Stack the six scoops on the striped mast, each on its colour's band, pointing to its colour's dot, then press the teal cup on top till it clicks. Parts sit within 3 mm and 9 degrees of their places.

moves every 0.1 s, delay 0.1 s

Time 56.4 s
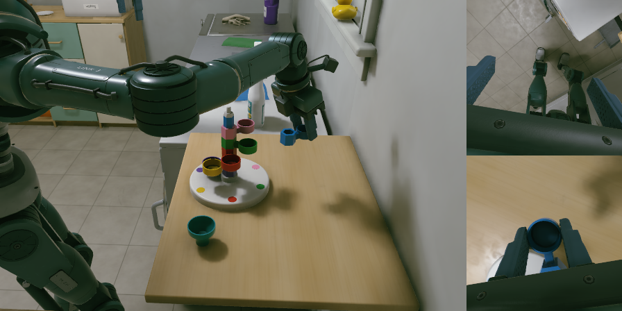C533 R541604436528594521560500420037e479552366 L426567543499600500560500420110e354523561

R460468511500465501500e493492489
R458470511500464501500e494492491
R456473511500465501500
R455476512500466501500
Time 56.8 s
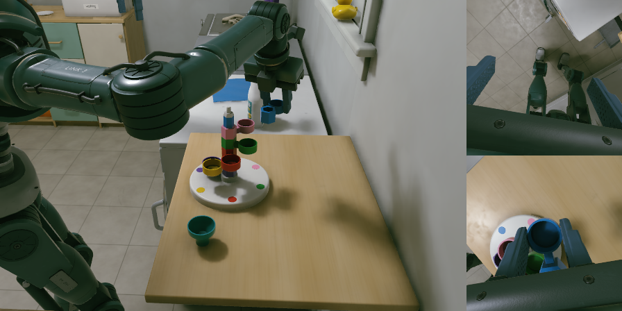C533 R525591441514594532591501459037e476549361 L426567543499600500560500420110e354523561

R455481512500469501500
R456486512500473500500
R465493510500482500500
R475498507500491501500
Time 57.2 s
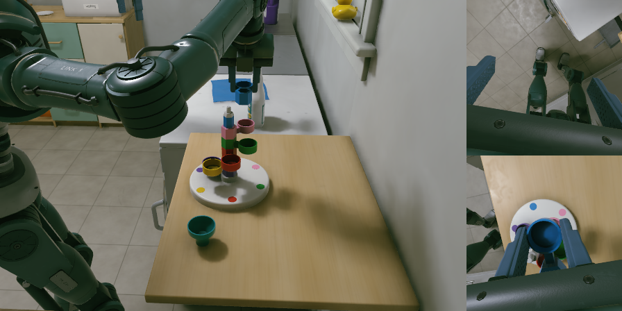C533 R504582446497594534600501506037e475548360 L426567543499600500560500420110e354523561

R487500504500497501500
hold
R500500500
R500500500
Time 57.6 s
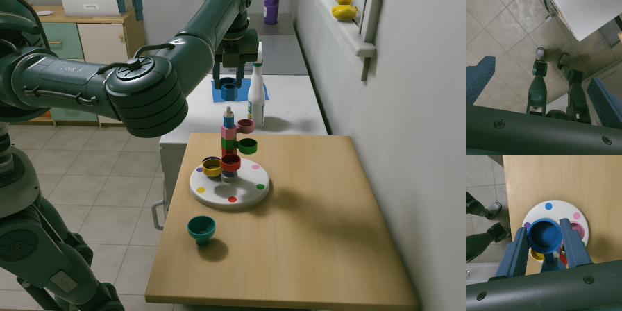C533 R499582447495594534599501511037e475548360 L426567543499600500560500420110e354523561

R500502500
R499509501
R499518501499501500500
R500521501
R500521501
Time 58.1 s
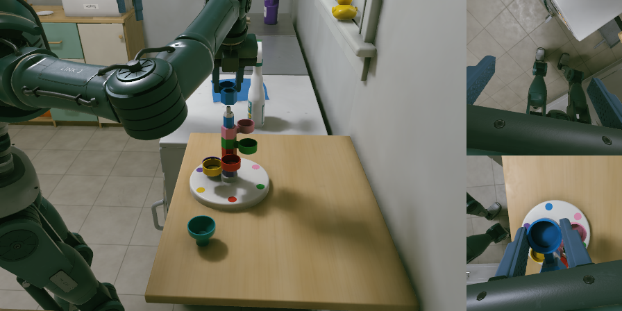C533 R499586448495594534599501510037e475549360 L426567543499600500560500420110e354523561

R500520500
R500520500
R500520500
R501519500
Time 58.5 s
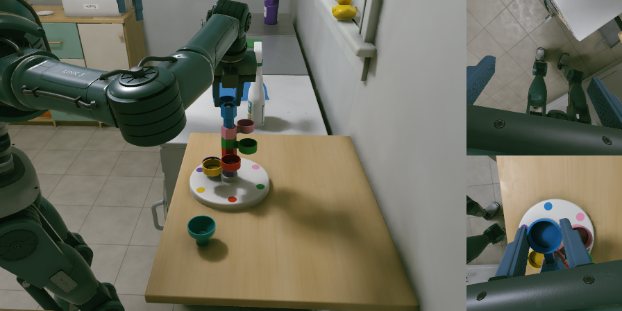C533 R499594448495594533600502510037e475551359 L426567543499600500560500420110e354523561

R501512500
hold
hold
R500501500500499500521
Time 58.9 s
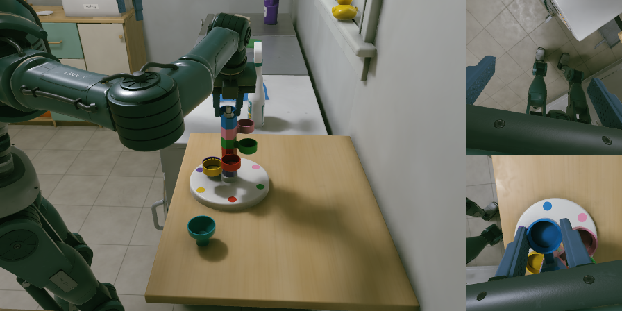C533 R499600448495594533600502510037e475553359 L425567543499600500560500420110e354523561

hold
hold
hold
hold
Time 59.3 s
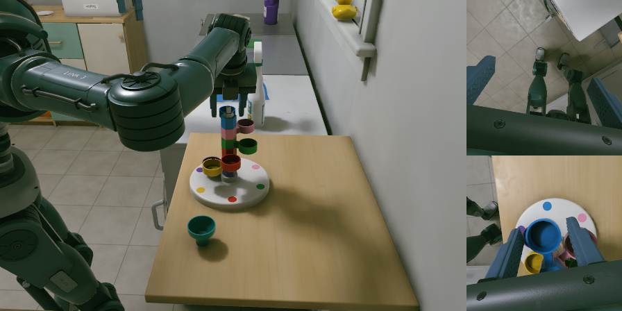C533 R499600448495594533599502510056e475553359 L426567543499600500560500420110e354523561

hold
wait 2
R501495492500500500516
R501491481
R501494466
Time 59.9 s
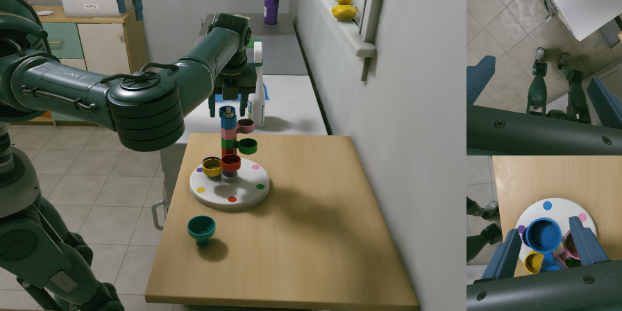C533 R499599446495594533599501511064e473553356 L426567543499600500560500420110e354523561

R500501453499500500500
R496510444493500499500
R492518441485499498500
R488524441480499497500
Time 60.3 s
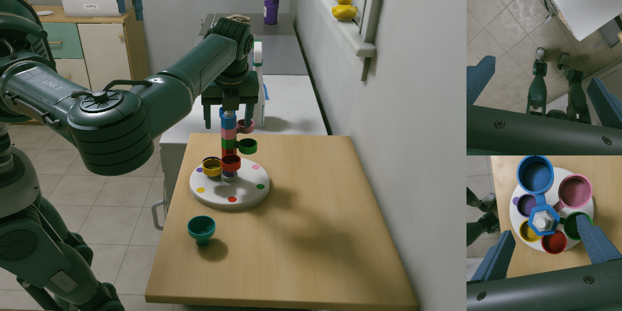C533 R499599429496595530599501510074e465554346 L426567543499600500560500420110e354523561

R485527443480499497500
R484529446484499497500
R483530449489499498500e467506478 Le500500500
R484532454e463507478
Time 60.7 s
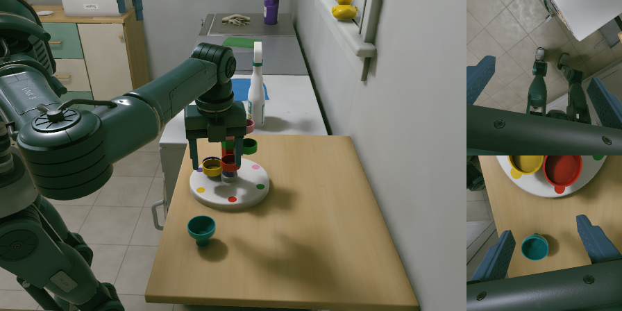C533 R492612402500600503599499512074e450556335 L426567543499600500560500420110e354523561

R487531461498500500500
R491527472
R495521484
R498512493
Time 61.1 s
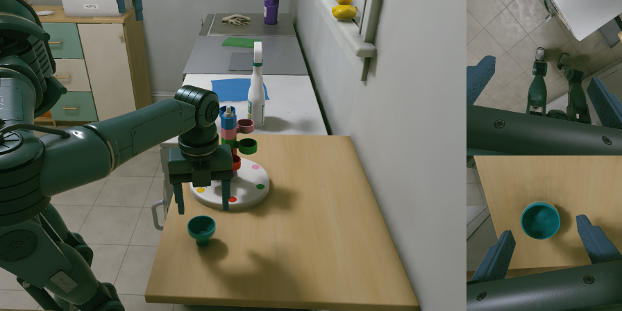C533 R487622388501600500599500512074e441557329 L425567543499600500560500420110e354523561

hold
hold
R500500501
hold
hold
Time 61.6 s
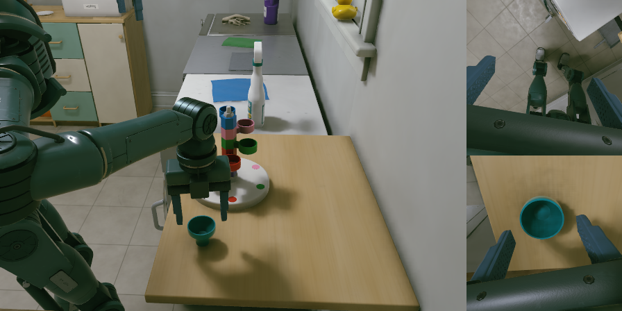C533 R487625386500600500599500512074e440557329 L426567543499600500560500420110e354523561

R499507503
R498514505
R499520504
R500522502
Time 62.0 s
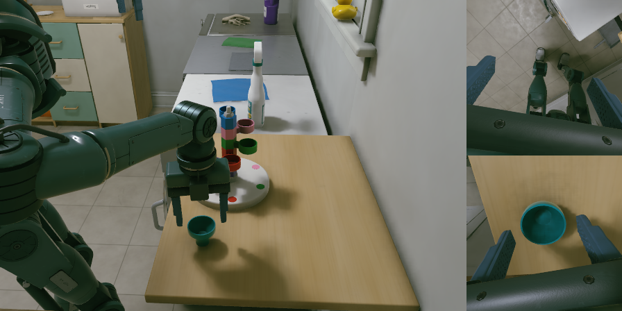C533 R486628387500600500599500513074e441556330 L426567543499600500560500420110e354523561

R500520501
R500516501
R500509500
R500504500
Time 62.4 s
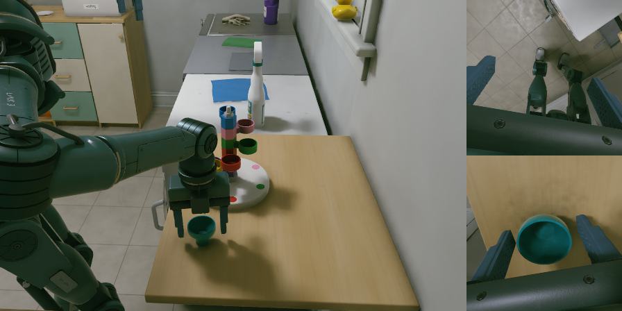C533 R486637388500600500599500512074e444556331 L426567543499600500560500420110e354523561

hold
hold
R500499500500500500460
R500499500500500500460
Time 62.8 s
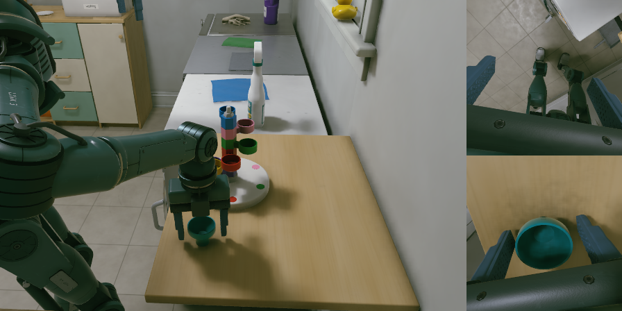C533 R486638388500600500599500512073e444556331 L426567543499600500560500420110e354523561

R500500500500500500460
R500500500500500500460
R500500500500500500490
R500500500500500500490
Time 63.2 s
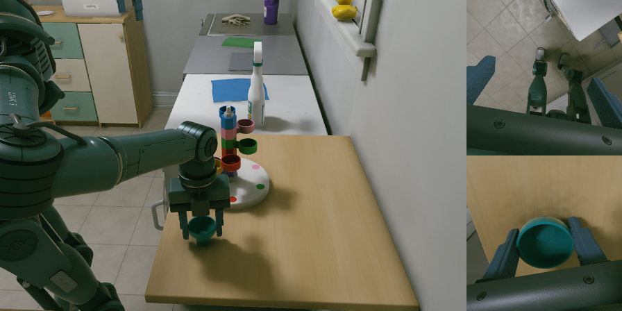C533 R486637388500600500599500512055e444556331 L426567543499600500560500420110e354523561

R500499500500500500490
R500491500
R500480501
R501469504e493503497
R502464508e498506499
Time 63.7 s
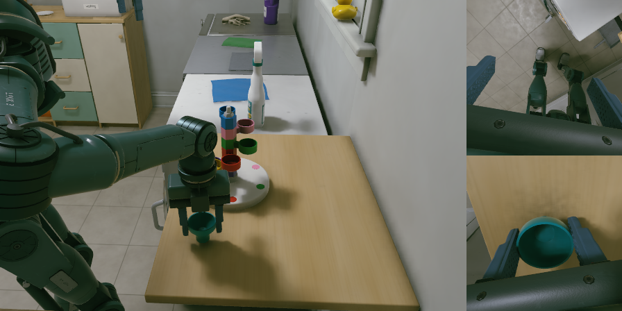C533 R486634388501600500599499512055e443556331 L426567543499600500560500420110e354523561

R503469511e505503502
R503478511
R502489507
R501496503
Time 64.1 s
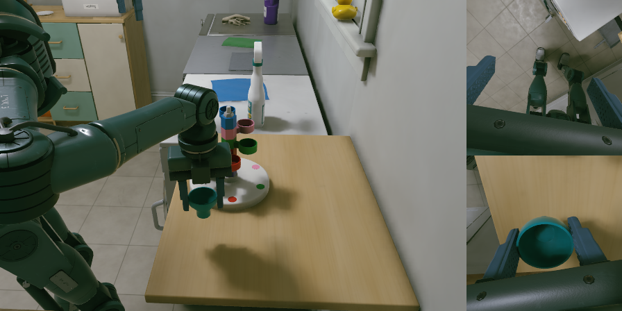C533 R487620393501600500599499512055e445557331 L426567543499600500561500420110e354523561

hold
hold
R501490504
R503478510
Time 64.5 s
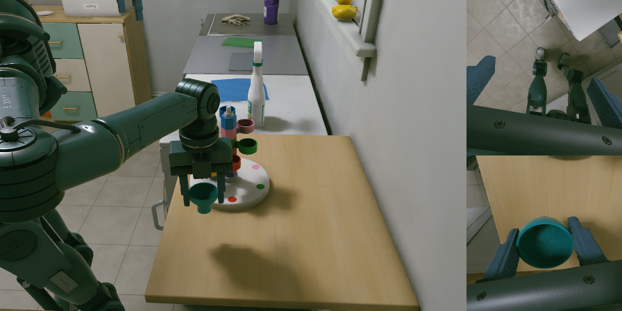C533 R487620393500600500599500512055e445557331 L426567543499600500560500420110e354523561

R506466521
R509459530
R511454537
R512454541
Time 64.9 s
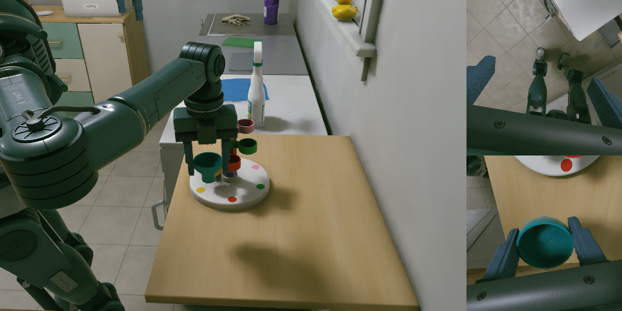C533 R491602405500600500599500512055e456555338 L426567543499600500560501420110e354523561

R513455544
R513457545500500499500e537482540
R513462546
R512469544
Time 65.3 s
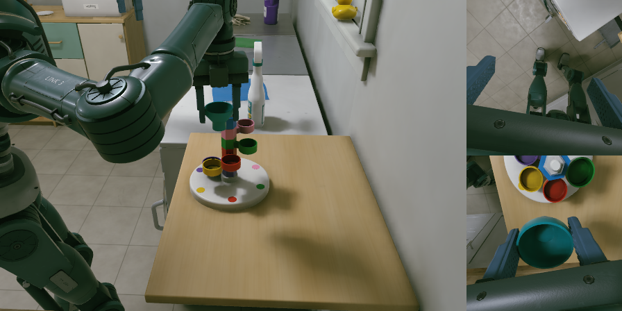C533 R496586421501600499599499512055e469551350 L426567543499600500560501420110e354523561

R510481537
R508492527
R504498515
hold
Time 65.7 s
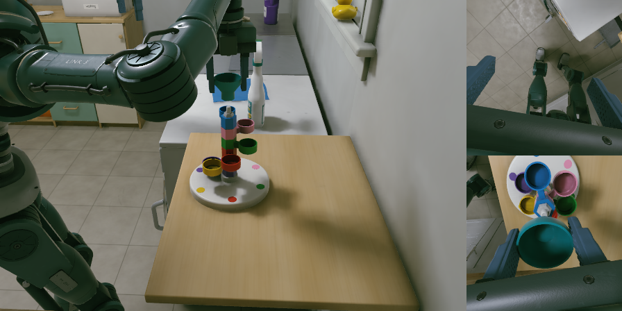C533 R500579435501600499599499512055e478545365 L426567543499600500560501420110e354523561

hold
hold
R500500500
R500501500
R500507500
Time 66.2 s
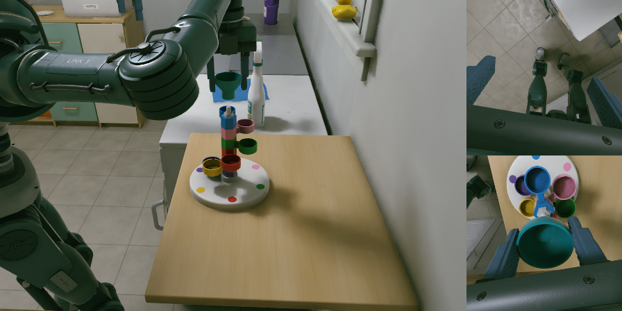C533 R500579436502600499599499512055e479545366 L426567543499600500560500420110e354523561

R500513500
R500514500
R500512500
R500511500
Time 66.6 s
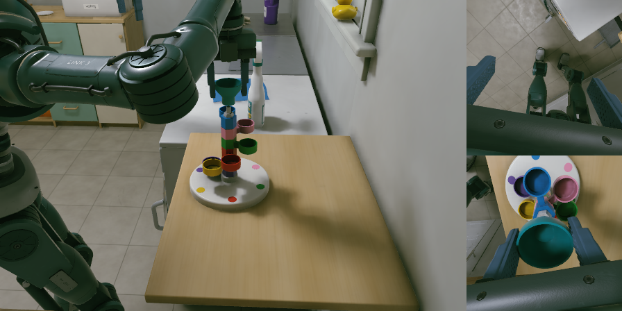C533 R500583436502600499599499512055e478546366 L426567543499600500560500420110e354523561

R500511500
R500511500
R500511500
R500511500
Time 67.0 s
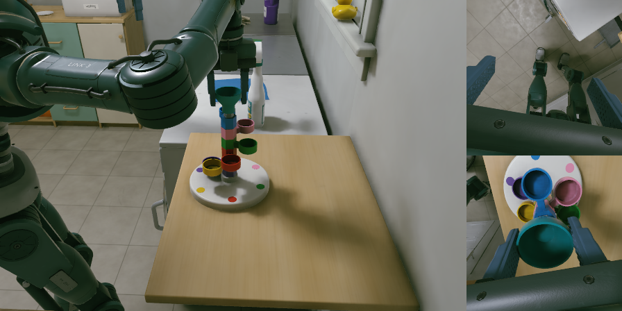C533 R500588436502600499599499512055e478548365 L426567543499600500560500420110e354523561

R500515500
R500515500
R500515500
hold
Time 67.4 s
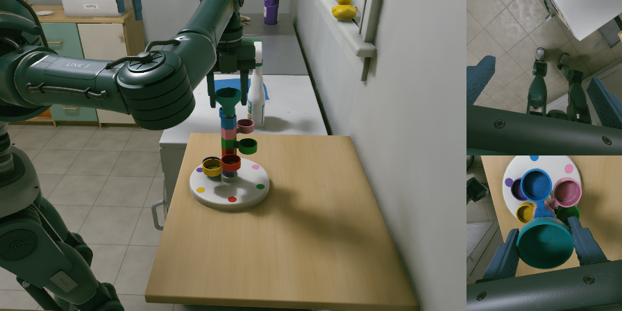C533 R500588436503600500599497512055e478548365 L425567543499600500560500420110e354523561

hold
R500510500
R500505500
R500501500
R500497500
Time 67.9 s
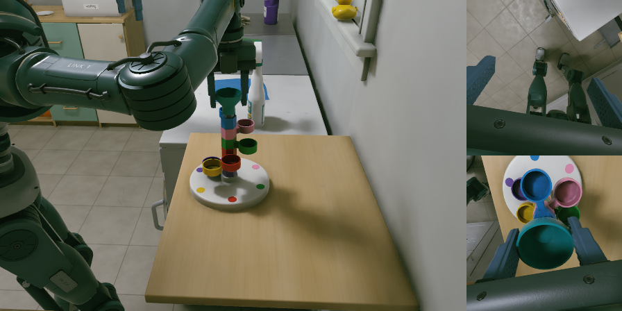C533 R500588436502600500599498512055e478548365 L425567543499600500561500420110e354523561

hold
hold
hold
hold
R499497500500501501521
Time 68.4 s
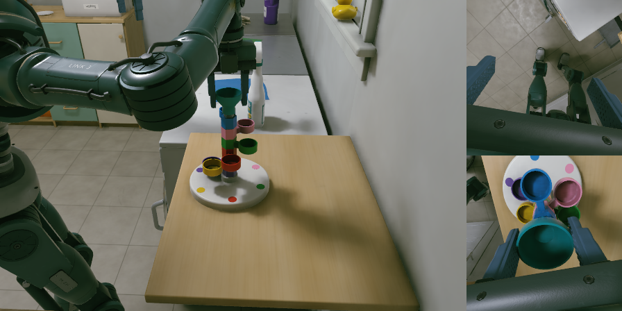C533 R500588436502600500599498512055e478548365 L426567543499600500560500420110e354523561

hold
R499497500
hold
hold
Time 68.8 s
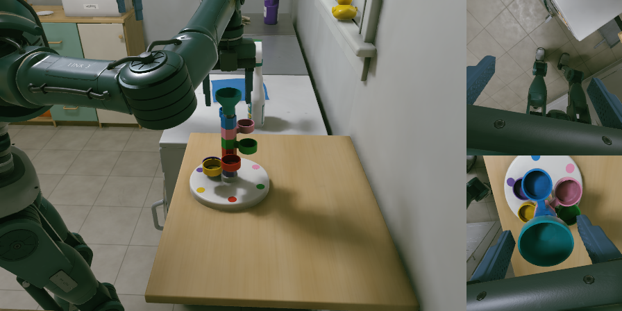C533 R499587436501600500599499511076e478548365 L425567543499600500560500420110e354523561

hold
R500499500
R500489500
R500477500
R498468499
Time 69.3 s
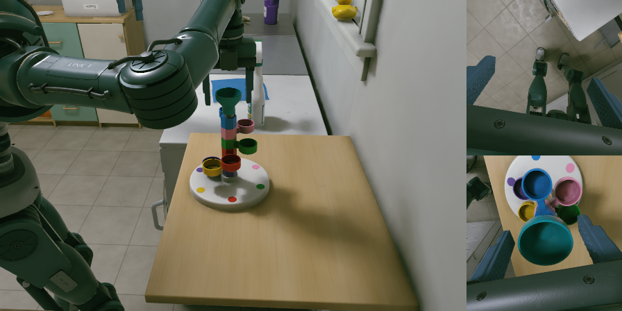C533 R500586436501600500599499511076e478548365 L426567543499600500560500420110e354523561

R493465499e500487504
R482474497e497488498
R470487494
R460496491
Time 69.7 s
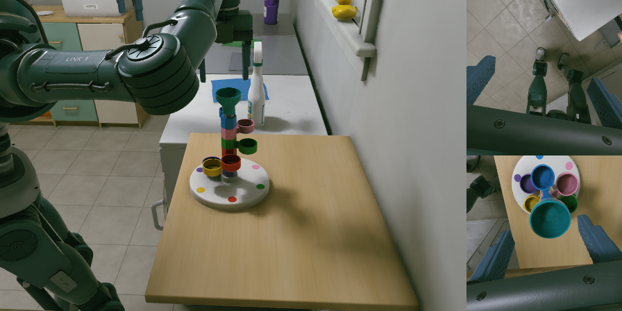C533 R496573435501600500599499511076e478543366 L426567543499600500561500420110e354523561

R455499490
R460500491
R470501494
R484501497
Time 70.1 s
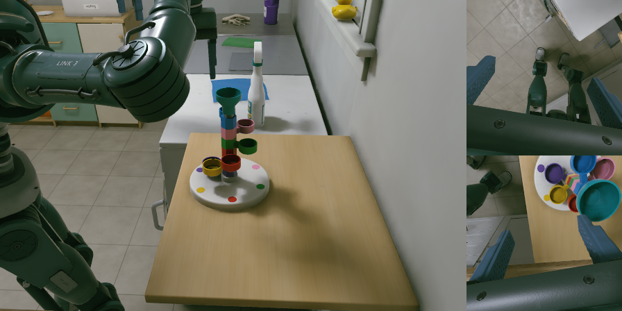C533 R478572431501600500599499511076e475543360 L425567543499600500560500420110e354523561

hold
R500500500500500500500
R500500500
hold
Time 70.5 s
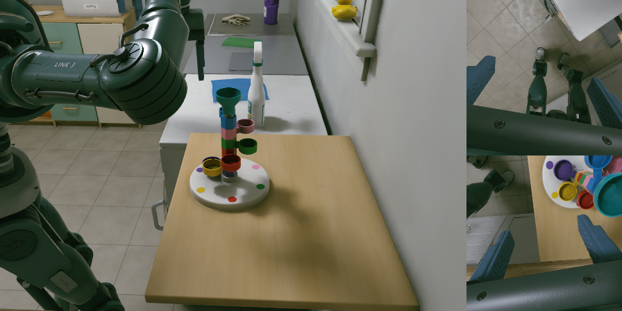C533 R475572431501600500599499511076e475543360 L426567543499600500560500420110e354523561

hold
hold
hold
hold
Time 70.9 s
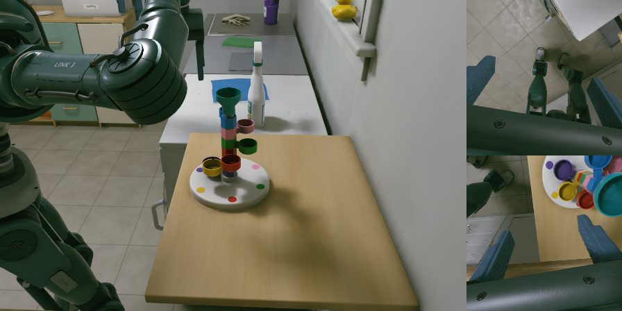C533 R475572431501600500599499511076e475543360 L426567543499600500560500420110e354523561

hold
hold
hold
hold
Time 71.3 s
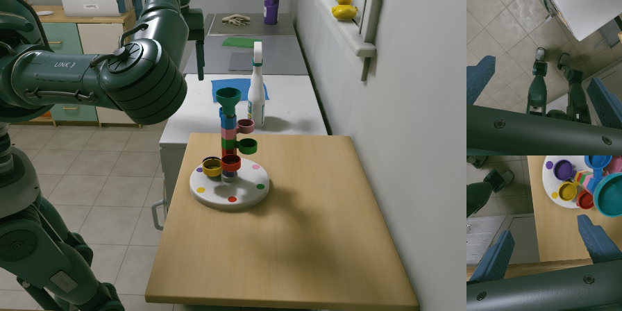C533 R475572431501600500599499511076e475543360 L426567543499600500560500420110e354523561

done
